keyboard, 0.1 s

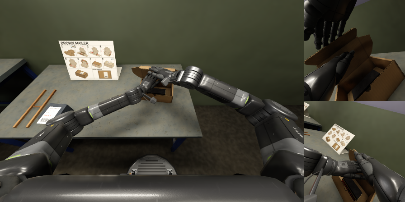R 29 409 418, -35 92 15, -40 -30 87, 30, tips 56 103 75, 27 144 97, 4 154 101, -18 146 96, -40 125 83. L 16 503 485, 29 84 46, -39 54 -74, 28, tips 56 -104 74, 27 -143 97, 5 -150 106, -18 -144 98, -40 -123 85. Base. Head 0 52. Camera 616, 0 80 59, 100 0 0

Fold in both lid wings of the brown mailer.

R> f5 i1 x1 middle 0 0 1 L> ring 0 -1 -1
